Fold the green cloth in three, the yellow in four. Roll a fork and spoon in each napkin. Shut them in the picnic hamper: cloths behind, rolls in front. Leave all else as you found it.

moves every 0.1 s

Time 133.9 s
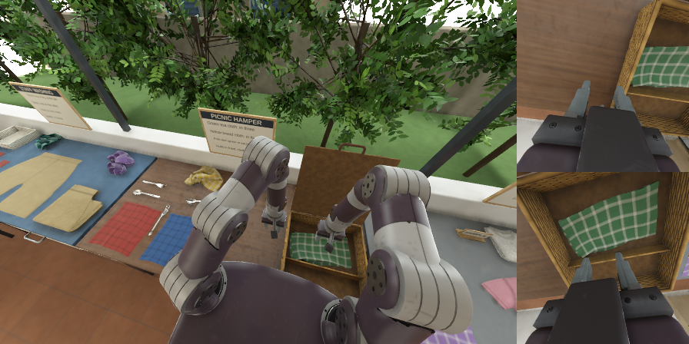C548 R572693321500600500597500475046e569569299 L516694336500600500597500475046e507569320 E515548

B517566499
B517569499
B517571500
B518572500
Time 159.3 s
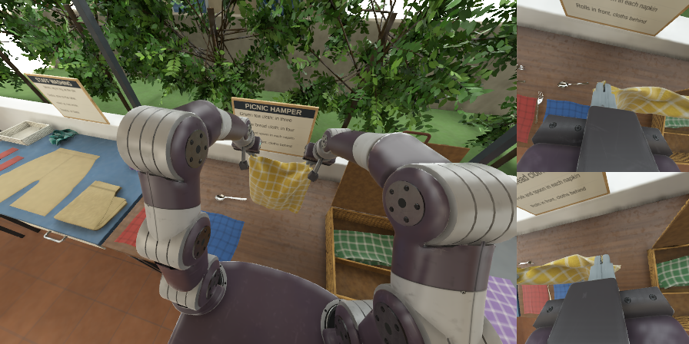C548 R551619371499585553597514479003e552543278 L493620386514585551597499475002e469537298 E515548

hold
hold
hold
hold
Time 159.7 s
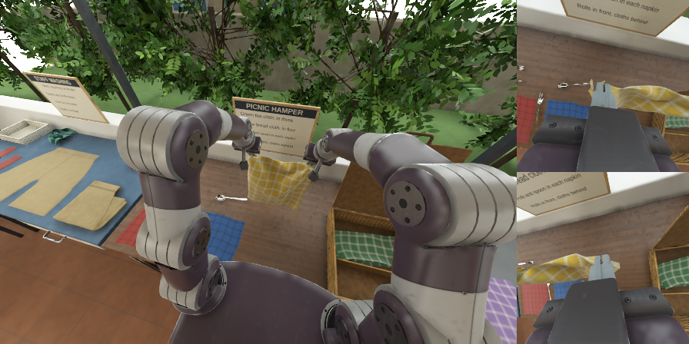C548 R552619370499585553597514479003e553543276 L494620385514585551597499475002e470537297 E515548

hold
hold
hold
hold
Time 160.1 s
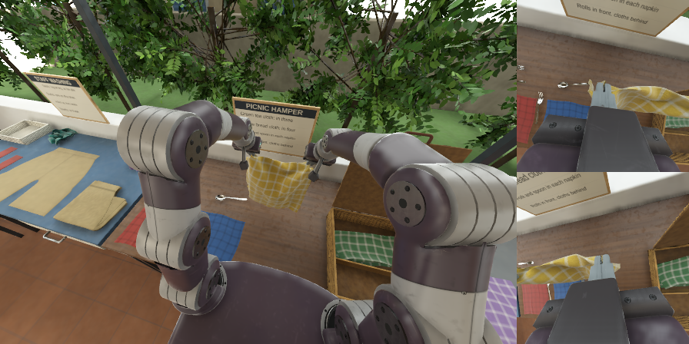C548 R552619370499585553597514479003e553543277 L494620385514585551597499475002e470537297 E515548

hold
hold
hold
hold
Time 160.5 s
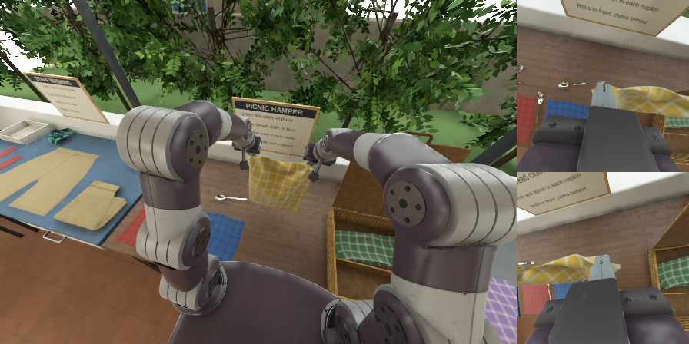C548 R552619370499585553597514479003e553542277 L494620385514585551597499475002e470537297 E515548

hold
hold
hold
hold
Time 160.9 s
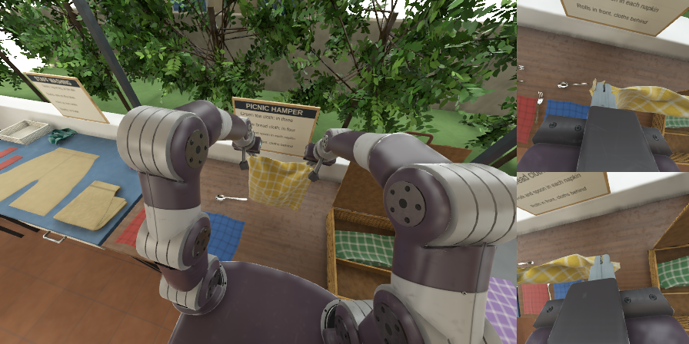C548 R552619370499585553597514479003e553543277 L494620385514585551597499475002e470537297 E515548

hold
hold
hold
hold
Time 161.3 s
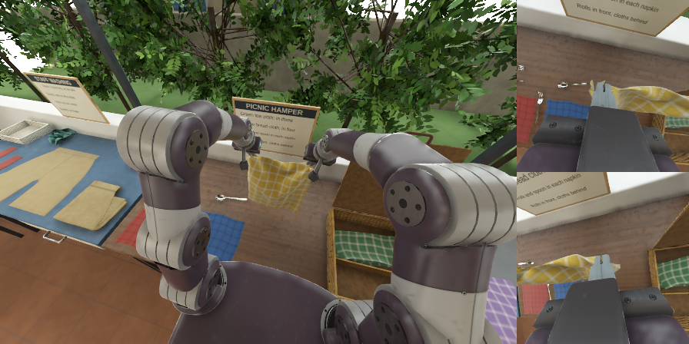C548 R552619370499585553597514479003e553543277 L494620385514585551597499475002e470537297 E515548

hold
hold
hold
hold
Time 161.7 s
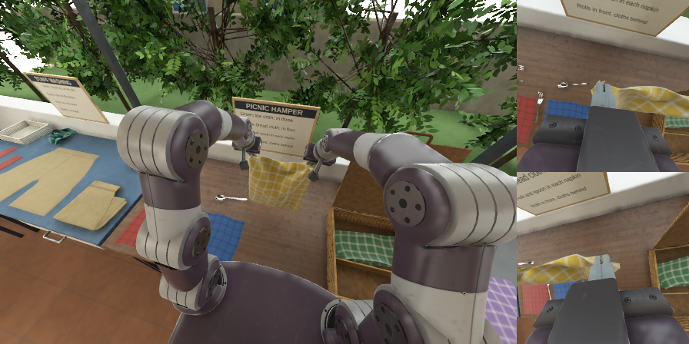C548 R552619370499585553597514479003e553543277 L494620385514585551597499475002e470537297 E515548

hold
hold
hold
hold
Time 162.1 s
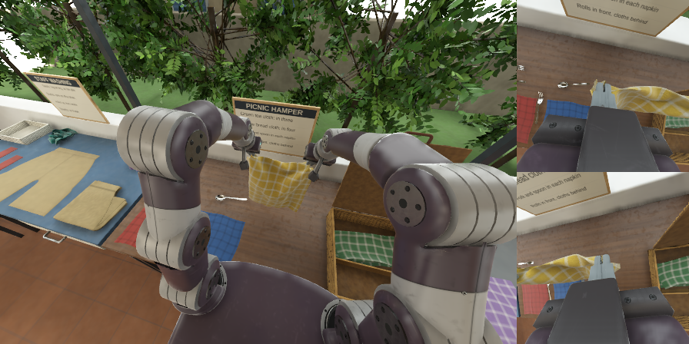C548 R552619370499585553597514479003e553543277 L494620385514585551597499475002e470537297 E515548

hold
R500499499500499500500 L500499496500499500500
R500500500500497499500 L500500493499497500500
R500501501499495499500 L500501490499494500500
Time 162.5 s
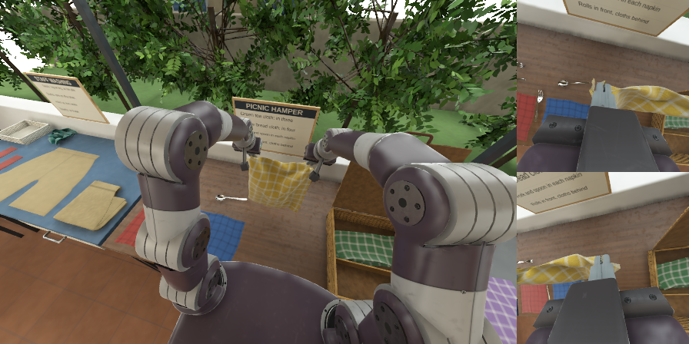C548 R552619371499585553597513482003e553543277 L494620384512585551597499478002e470537296 E515548

R500501502498493498500 L500502486498492500500
R500502503498490497500 L501503482497490500500
R499503503498488497500 L501503478497488500500
R500503504498487497500 L500504475496486500500
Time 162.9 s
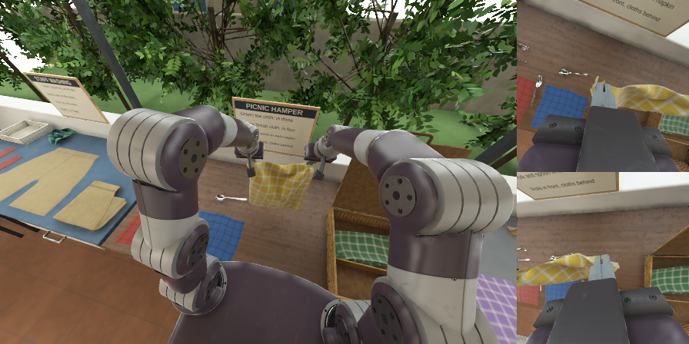C548 R551621372494587549600509496003e554544280 L494622376505587549600499493002e470536292 E515548

R500504504497486497500 L500504474496485499500
R499504505497486497500 L500504474496485499500
R499504505497486497500 L500504474496485500500
R500504504498486497500 L500504473496485500500
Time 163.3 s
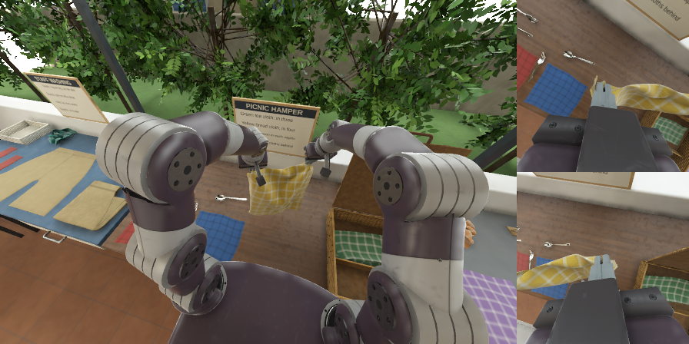C548 R551623375488590543599505516003e555546285 L494624366495590544599499515002e470535288 E515548

R500503504498486496500 L500504474496485499500
R500503504498486496500 L501504474496485499500
R499503504497487497500 L501504476496486500500
R500503503497490498500 L501503479496489500500
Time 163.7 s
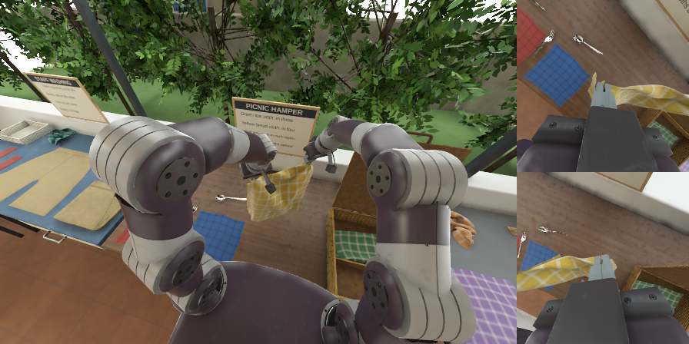C548 R551624377485592537594501535003e556549290 L495626356487592538594499534002e471535285 E515548

R500502502498492498500 L500503483497491500500
R500501501499494498500 L500502487498493500500
R500500500500496499500 L500501491499495499500
hold
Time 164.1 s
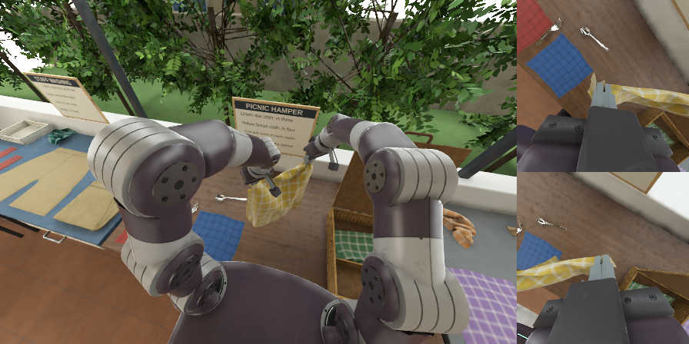C548 R551625378484593534591500542003e556551293 L495627351484593534590500543002e471535283 E515548

hold
L500499499
hold
hold
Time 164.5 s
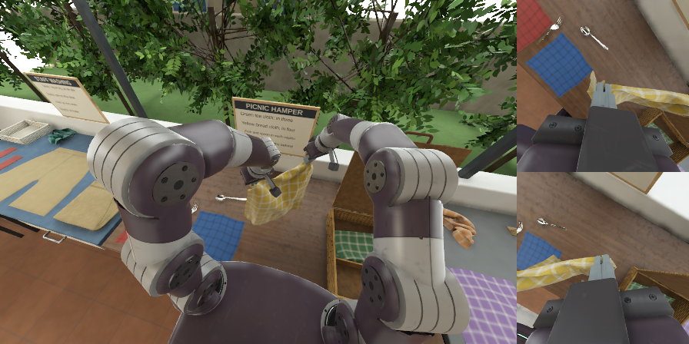C548 R551625378484593534591500542003e556551293 L495627351484593534590499543002e471534283 E515548

hold
R499499499
hold
R499499499
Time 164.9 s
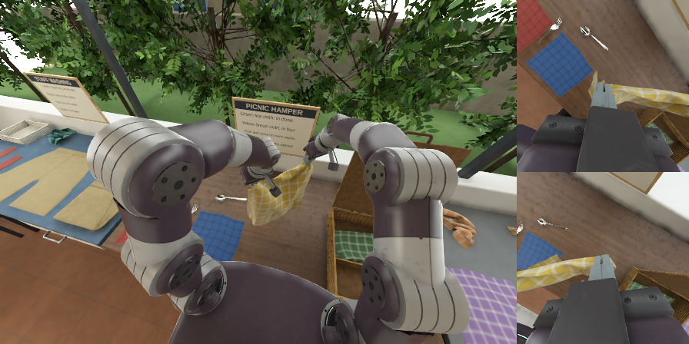C548 R551625378484593534591500542003e556551293 L495627351484593534590499543002e471534283 E515548

hold
hold
hold
hold
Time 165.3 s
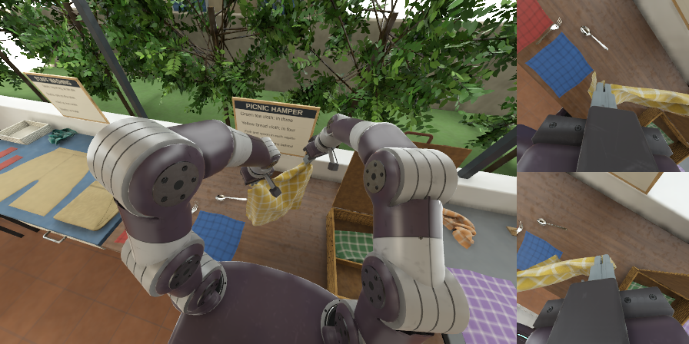C548 R551625378484593534591500542003e556551293 L495627351484593534590499543002e471534283 E515548

hold
hold
hold
R500500499 L499500499500498501500
R500501499500502500500 L499501499500496501500
